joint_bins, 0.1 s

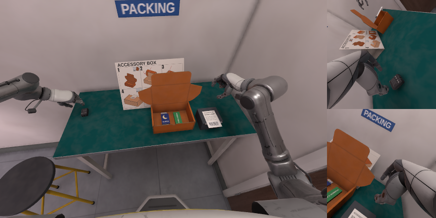R joints 13 33 -1 130 37 -75 19, 604 -293 237, 32 23 -92, 90 21 37, 32, tips 13 18 134, 16 84 136, 7 47 80, -11 43 71. L joints 47 75 -59 79 125 -47 -93, 662 484 104, 35 4 -93, -18 98 -3, 32, tips 13 -17 134, 16 -84 135, 7 -47 81, -11 -43 72. Torso joints 801. Base. Head -3 50. Camera 132 -3 675, 64 -3 -77, -5 -100 0

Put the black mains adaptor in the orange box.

128 128 128 128 128 128 128 78 128 128 128 128 128 128 128 128 128 128 128 128 126 122 129 121 127 127 124 79 128 128 128 128 128 128 128 128 128 128 128 128 128 128 128 128 128 128
